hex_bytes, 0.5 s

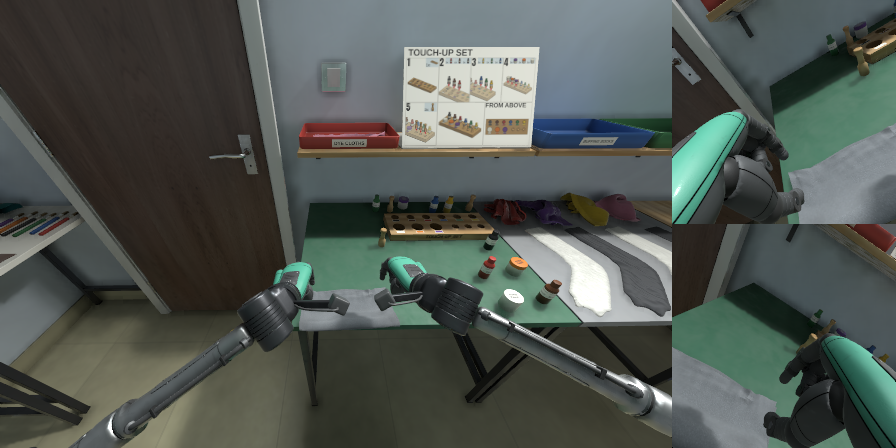R 120 444 349, -19 94 28, -8 -30 95, 21, tips 15 22 124, 15 72 125, 6 43 74, -10 40 66, -21 39 60. L -58 442 333, 15 94 31, 5 30 -95, 21, tips 15 -22 125, 15 -72 125, 6 -43 75, -10 -40 66, -21 -39 60. Base. Head 0 28. Camera 1294, 0 59 81, 100 0 0

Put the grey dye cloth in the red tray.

8186FA87A5AE7AA6D3C0F7F57F28008018138008008008008008008008008008008238EF885A527C5957C047FE80E8008017F4800800800800800800800800800800800800800800800
